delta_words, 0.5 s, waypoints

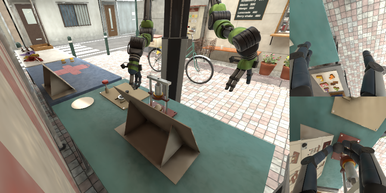R -67 363 725, 1 100 2, 36 -3 93, 22, tips 0 -20 145, 12 19 147, -12 19 146. L 474 326 626, 0 100 0, 90 0 43, 126, tips 0 75 145, 12 -74 147, -12 -74 147. Base. Camera 1358, -2 52 85, 100 4 0

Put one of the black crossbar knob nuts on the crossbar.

R right 128 up 85 near 55 tipaway 1 ccw 9 close 15t500510496i500492498m500492497 L right 0 B500500500
